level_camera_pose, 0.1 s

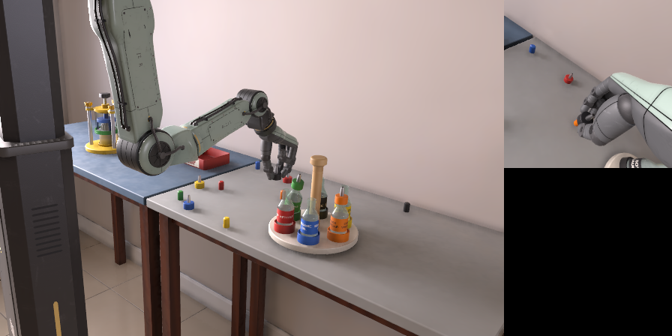R 88 472 1355, 1 100 2, 74 -3 68, 21, tips 20 36 148, 31 75 150, 8 76 150, -13 51 68. Base. Camera 561, 1 32 95, 100 -4 0
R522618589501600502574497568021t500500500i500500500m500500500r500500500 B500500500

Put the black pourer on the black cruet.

R530611578503600502579497561006t504534487i497484495m499483493r500501500
